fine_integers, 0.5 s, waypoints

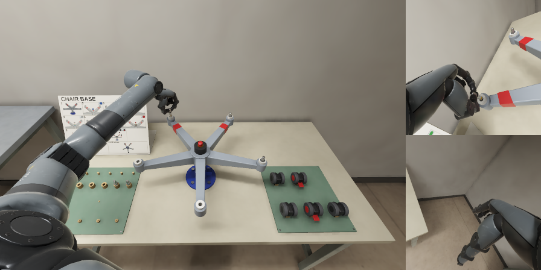R 499 -578 371, 0 -1 -100, 82 -57 0, 96, tips 17 -13 122, 29 106 123, 6 107 125, -18 107 121. L 694 434 234, 6 -1 -100, -98 18 -6, 0, tips 18 -33 108, 25 -54 109, 6 -45 66, -13 -41 59. Base. Head 23 43. Camera 127 32 716, 67 28 -68, 39 -92 0
49854,-57831,37074,27803,14498,-94,9600,1686,-1271,12193,2906,10597,12349,560,10701,12461,-1797,10680,12108,69396,43406,23439,-19812,23806,-714,0,1766,-3318,10795,2458,-5421,10903,560,-4464,6643,-1336,-4131,5946,0,0,0,4000,7505

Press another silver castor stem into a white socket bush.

49829,-57911,37074,27733,14650,-64,9600,1682,-1267,12195,2905,10594,12351,560,10698,12462,-1797,10676,12109,69396,43406,21039,-19828,23818,-849,17,1856,-3600,10721,2456,-5100,10707,560,-4463,6653,-1357,-4206,5874,-2,9,-6,3997,7506
